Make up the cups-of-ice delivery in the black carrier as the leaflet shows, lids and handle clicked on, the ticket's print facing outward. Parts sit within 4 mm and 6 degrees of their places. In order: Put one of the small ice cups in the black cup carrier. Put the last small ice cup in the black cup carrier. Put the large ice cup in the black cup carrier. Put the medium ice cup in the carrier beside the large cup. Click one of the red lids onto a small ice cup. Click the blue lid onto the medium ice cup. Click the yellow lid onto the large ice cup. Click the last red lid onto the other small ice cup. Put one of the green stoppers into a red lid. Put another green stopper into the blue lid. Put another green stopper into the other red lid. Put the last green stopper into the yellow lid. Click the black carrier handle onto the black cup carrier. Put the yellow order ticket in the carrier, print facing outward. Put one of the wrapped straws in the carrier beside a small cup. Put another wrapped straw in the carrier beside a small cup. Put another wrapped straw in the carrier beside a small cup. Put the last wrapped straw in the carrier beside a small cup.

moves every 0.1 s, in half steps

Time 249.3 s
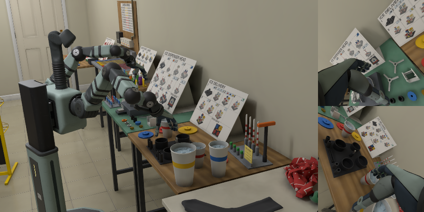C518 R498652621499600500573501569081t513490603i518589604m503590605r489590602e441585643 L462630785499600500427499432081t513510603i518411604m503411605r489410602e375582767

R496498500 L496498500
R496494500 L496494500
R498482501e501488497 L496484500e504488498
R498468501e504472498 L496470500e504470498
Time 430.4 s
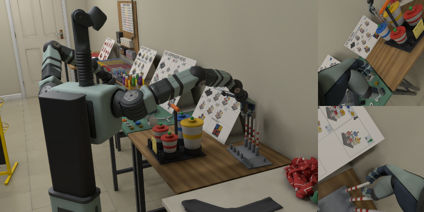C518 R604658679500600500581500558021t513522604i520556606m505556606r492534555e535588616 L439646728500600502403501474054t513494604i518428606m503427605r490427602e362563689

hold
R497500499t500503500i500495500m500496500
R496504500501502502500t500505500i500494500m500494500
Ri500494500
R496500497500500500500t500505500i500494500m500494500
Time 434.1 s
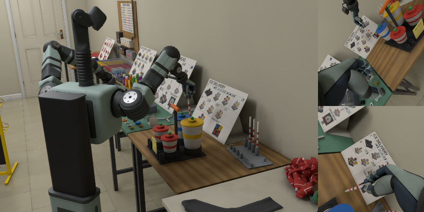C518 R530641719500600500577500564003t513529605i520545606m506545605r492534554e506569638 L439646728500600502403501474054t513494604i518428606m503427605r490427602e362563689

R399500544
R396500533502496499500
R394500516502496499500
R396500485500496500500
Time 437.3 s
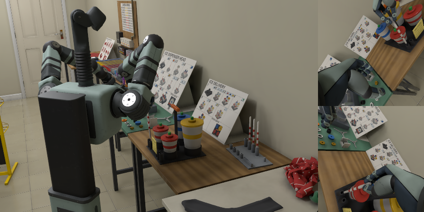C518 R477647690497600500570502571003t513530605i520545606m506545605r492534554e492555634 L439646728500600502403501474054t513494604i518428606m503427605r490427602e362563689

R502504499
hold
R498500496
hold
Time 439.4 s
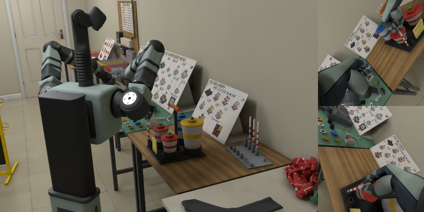C518 R476659690495600501570503571003t513530605i520545606m506545605r492534554e491562641 L439647728500600502403501474054t513494604i518428606m503427605r490427602e362563689

R500502496
hold
R501500497
hold
Rt500501500
R501498497m500499500
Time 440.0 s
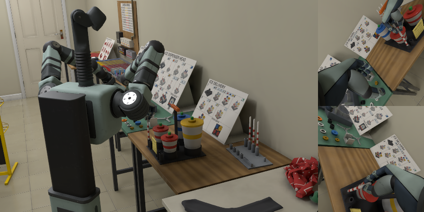C518 R476660690495600501570503571003t513529605i520545606m506545605r492534554e491562641 L439646728500600502403501474054t513494604i518428606m503427605r490427602e362563689

Rt500499500i500501500m500501500
hold
Rt500499500i500502500m500502500
Rt500499500m500502500
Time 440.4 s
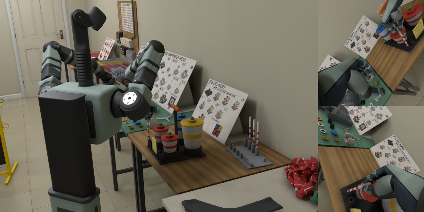C518 R476660690495600501570503571006t512528605i520546606m506547606r492534554e491562641 L439646728500600502403501474054t513494604i518428606m503427605r490427602e362563689

R501492497t500497500i500503500m500504500
R500466496t500494500i500508500m500507500
R506438495500502500500t500493500i500510500m500508500r500500501
R533424490502504499500t500496500
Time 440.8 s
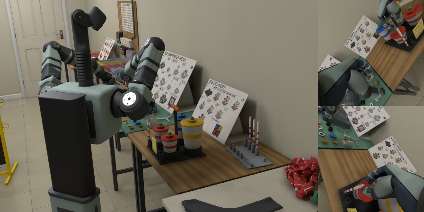C518 R477651690495600501571503570019t512523605i520554606m506554605r492534555e492558637 L439646728500600502403501475054t513494604i518428606m503427605r490427602e362563689

R563424486i500504500r500500501
R583428483499504498500e562476433
R592434483
R594438482499504498500
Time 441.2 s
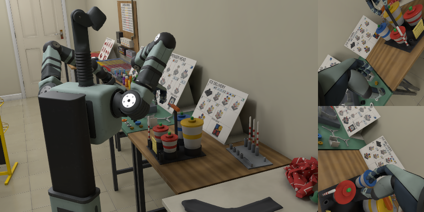C518 R492638688496600501572502569022t512522605i520556606m506556605r492534555e504552623 L439646728500600502403501474054t513494604i518428606m503427605r490427602e362563689

R596442481499506498500
R599452479
R604464479499504498500
R608478479499506498500
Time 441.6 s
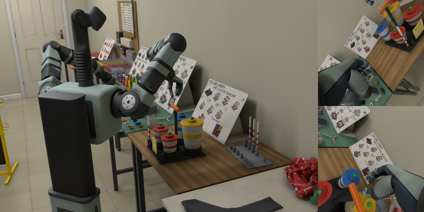C518 R516627683497600501575502566022t512522605i520556606m506556605r492534555e514552608 L439646728500600502403501474054t513494604i518428606m503427605r490427602e362563689

R611492480
R609506481499504498500e548534467
R606518480501504497500
R606526480501504497500
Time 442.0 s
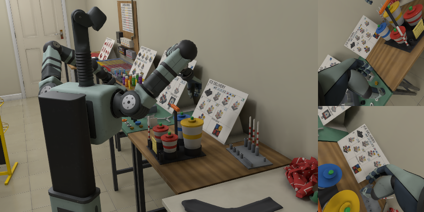C518 R540630680497600501577501564022t512522605i520556606m506556605r492534555e524558600 L439646728500600502403501474054t513494604i518428606m503427605r490427602e362563689

R605530481499504498500
R604532479499504498500
R604532479501504497500
R603530482502504499500
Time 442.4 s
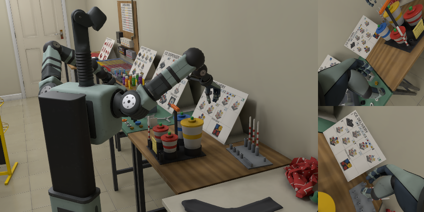C518 R562637676498600500578501562022t512522605i520556606m506556605r492534555e530565596 L439646728500600502403501474054t513494604i518428606m503427605r490427602e362563689

R603530482500504500500
R603532482499504498500
R602532480501506497500
R602530480
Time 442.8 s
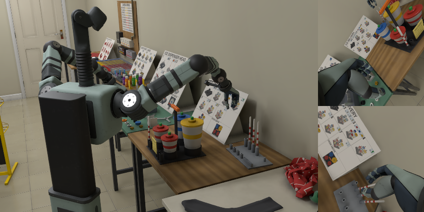C518 R585644672499600500580501559022t512522605i520556606m506556605r492534555e535573598 L439646728500600502403501474054t513494604i518428606m503427605r490427602e362563689

R598530482501504497500
R588526484499504498500
R571520486
R545512491502502499500
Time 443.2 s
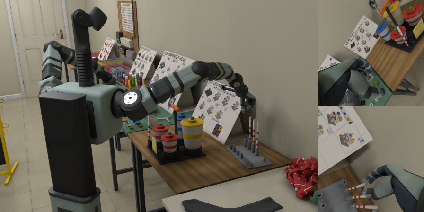C518 R603649669499600500581501558022t512522605i520556606m506556605r492534555e537580604 L440646728500600502403501474054t513494604i518428606m503427605r490427602e362563689

R523506493
R509500495
R504500498
hold
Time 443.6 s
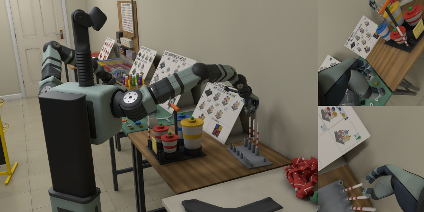C518 R606650669500600500582500558022t512522605i520556606m506556605r492534555e537583606 L439646728500600502403501474054t513494604i518428606m503427605r490427602e362563689

hold
hold
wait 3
R495496498
R493496499
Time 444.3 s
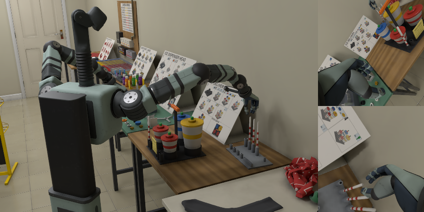C518 R606650669500600500582500558022t512522605i520556606m506556605r492534555e537583606 L439646728500600502403501474054t513494604i518428606m503427605r490427602e362563689

hold
hold
hold
R500508500
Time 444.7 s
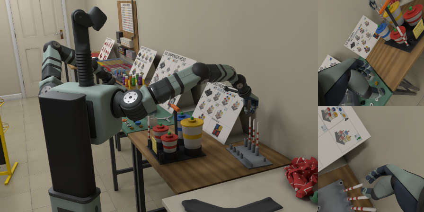C518 R606650669500600500582500558022t512522605i520556606m506556605r492534555e537583606 L439646728500600502403501474054t513494604i518428606m503427605r490427602e362563689

R504522503499500498500
R503534501
R500538500
R496526497
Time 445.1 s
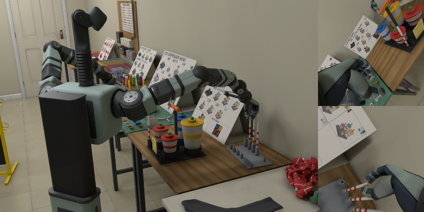C518 R607658670500600500582500558022t512522605i520556606m506556605r492534555e538586608 L439646728500600502403501474054t513494604i518428606m503427605r490427602e362563689

R496510497
R496502497
hold
hold
hold
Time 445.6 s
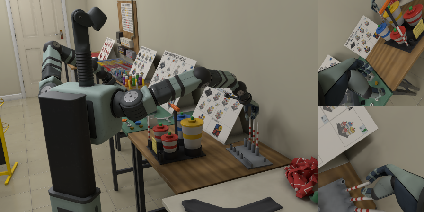C518 R607659669500600500582500558022t512522605i520556606m506556605r492534555e538587608 L439646728500600502403501474054t513494604i518428606m503427605r490427602e362563689

hold
R497500499t500506500i500495500m499496500
Rt500508500i500494500m499494500
R496500500i500494500
Rt500506500i500494500m500494500
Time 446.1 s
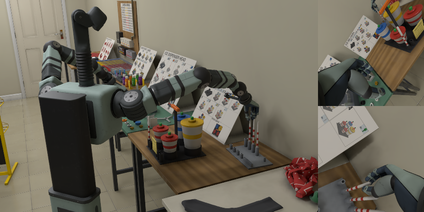C518 R607659670500600500582500558011t512528605i520551606m505551606r492534555e538587608 L439646728500600502403501474054t513494604i518428606m503427605r490427602e362563689

R497498499t500504499i500497499m500498499
Rt501506498i500496499m500497499r500500498
Rt500502499i500498499m500499499r500500501
Ri500499500m501500500r500500501
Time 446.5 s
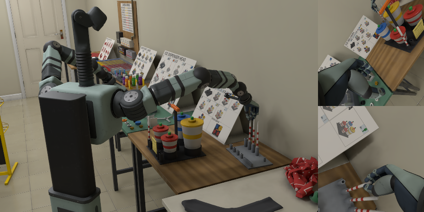C518 R607659670500600500582500558003t513533604i520547605m505548605r492534554e538588608 L439646728500600502403501474054t513494604i518428606m503427605r490427602e362563689

Rt500503499i499498499m500499499r500500499
hold
hold
R496472497i500499500m500499500r500500498
